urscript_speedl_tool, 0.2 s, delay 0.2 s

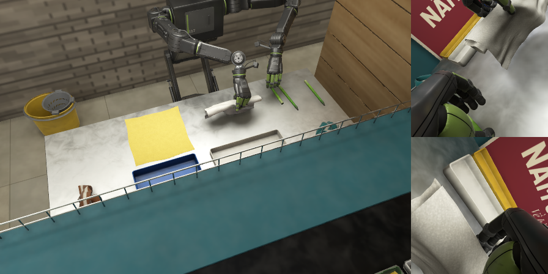R 135 1202 1188, -27 95 -14, 45 -1 -89, 38, tips 18 -1 124, 21 53 125, 4 52 125, -13 52 123, -28 90 109. L 304 1233 1379, -4 98 -17, 18 17 97, 36, tips 15 -21 124, 21 -72 126, 4 -73 125, -13 -73 122, -28 -75 109. Base. Camera 2164, -2 77 64, 100 2 0

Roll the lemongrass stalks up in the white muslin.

speedl(in_tool([-0.013, 0.025, -0.020, -0.04, 0.00, -0.02]), a=5) # right
rq_move(193) # right
set_thumb([0.000, 0.000, 0.000]) # right
set_index([0.000, 0.000, 0.000]) # right
set_middle([0.000, 0.000, 0.000]) # right
set_ring([0.000, 0.000, 0.000]) # right
set_little([0.000, 0.000, 0.000]) # right
speedl(in_tool([0.000, 0.000, 0.000, 0.00, 0.00, 0.00]), a=5) # left
rq_move(159) # left
set_thumb([0.000, 0.000, 0.000]) # left
set_index([0.000, 0.000, 0.000]) # left
set_middle([0.000, 0.000, 0.000]) # left
set_ring([0.000, 0.000, 0.000]) # left
set_little([0.000, 0.000, 0.000]) # left
set_base([0.000, 0.000, 0.00])
